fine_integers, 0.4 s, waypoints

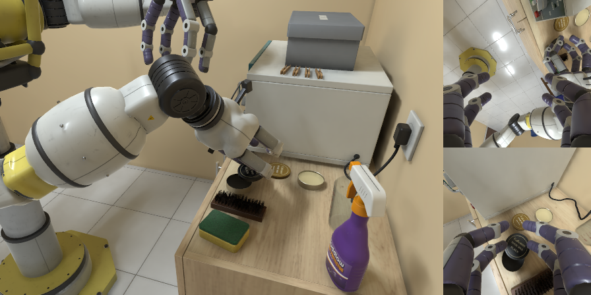R 901 162 86, 26 65 -71, 93 -37 0, 30, tips 29 -30 232, 29 26 231, -29 38 234, -29 -39 234. L 652 189 300, 0 -28 -96, 92 -38 11, 139, tips 29 83 235, 29 -82 235, -29 -83 234, -29 82 235. Camera 1096 -485 501, -36 79 -51, 91 42 1
90112,16232,8617,-21310,-14451,-8723,3019,2948,-3011,23170,2948,2568,23090,-2948,3828,23386,-2948,-3938,23392,65207,18935,29984,24194,15995,-2259,13924,2948,8281,23479,2948,-8203,23493,-2948,-8252,23434,-2948,8211,23491

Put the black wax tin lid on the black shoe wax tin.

87902,13613,8153,-21355,-14394,-8616,2978,2948,-3000,23153,2948,2537,23078,-2948,2544,23056,-2948,-2622,23049,65212,18924,29990,24195,15993,-2258,13962,2948,8291,23478,2948,-8235,23491,-2948,-8232,23492,-2948,8245,23490
